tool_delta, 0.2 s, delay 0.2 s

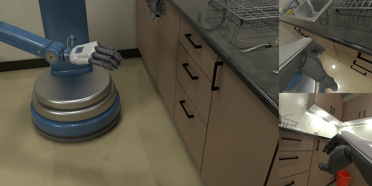R -114 661 1241, 84 54 4, 49 -72 -49, 45, tips 21 32 177, 30 99 178, 6 99 178, -18 99 173, -39 104 155. L 89 537 1524, 11 96 -24, -36 -19 -92, 136, tips 21 15 175, 30 -148 177, 6 -149 178, -18 -150 173, -40 -147 146. Camera 933, 0 55 83, 100 1 0

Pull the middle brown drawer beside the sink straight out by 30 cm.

R555486580502508470497t500502500i500500499m500499500r500500500l500499500 L503504501500500500500
